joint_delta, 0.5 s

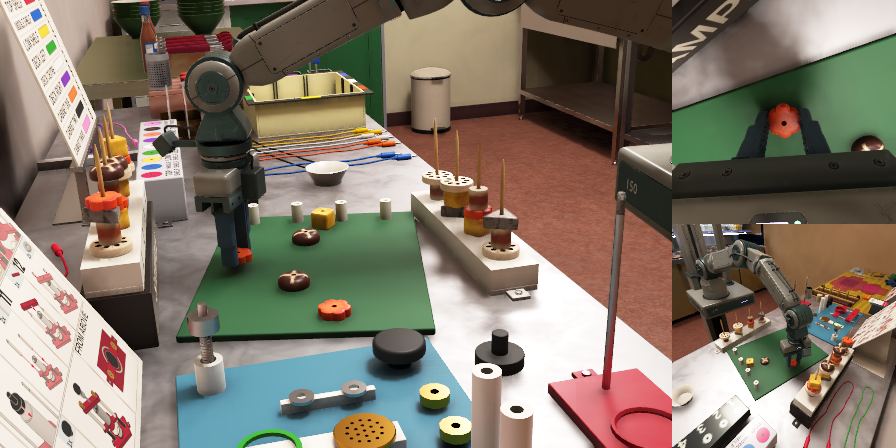R joints -8 66 -17 52 17 65 14, 749 11 35, -1 1 -100, -36 -93 0, 34. Torso joints 489. Base. Camera 690 975 422, -7 -93 -35, -99 10 -5

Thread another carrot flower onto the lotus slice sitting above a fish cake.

R500495500502499504500499 B500500500
